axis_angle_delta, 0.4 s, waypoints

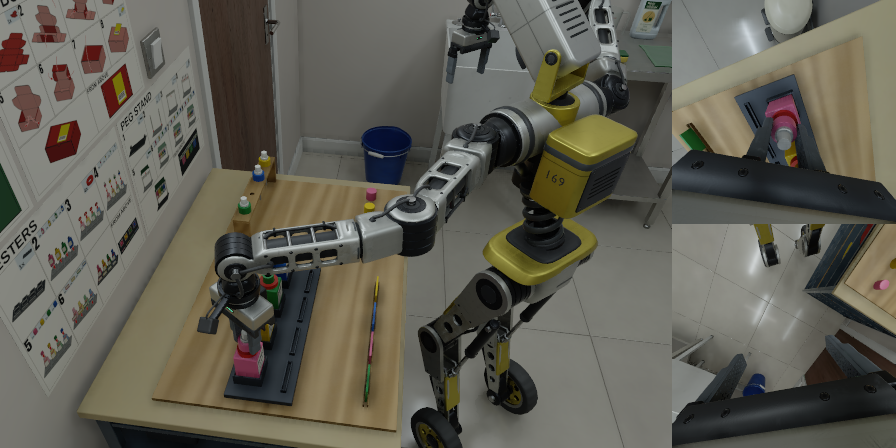R 389 -109 295, 0 0 -100, 0 100 0, 110. L 32 766 124, 0 -1 -100, 97 25 0, 31. Base. Camera -541 986 899, 62 -45 -64, -57 -82 2

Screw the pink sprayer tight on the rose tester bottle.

right position: 0.0 0.0 0.0
left position: 0.0 0.0 0.0; rotation: 0.02 -0.01 -1.00 22.2; gripper: 4.6
